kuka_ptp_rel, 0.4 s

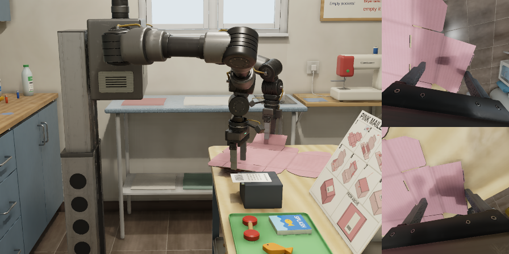R joints 93 21 -124 108 -55 -8 20, 463 -166 882, 2 4 -100, -44 -89 -4, 92. L joints 84 10 -114 42 -68 18 101, 653 210 882, -3 -5 -100, 44 89 -6, 92. Torso joints 807. Base. Camera 229 -1747 1385, 4 97 -23, 100 -4 -1

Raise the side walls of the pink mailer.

R: PTP_REL {A1 1.20, A2 1.26, A3 -0.88, A4 -4.80, A5 1.37, A6 4.32, A7 -13.30}
R: GRIP(90.0)
L: PTP_REL {A1 0.44, A2 7.38, A3 5.85, A4 16.38, A5 -0.90, A6 -8.76, A7 15.06}
L: GRIP(90.0)
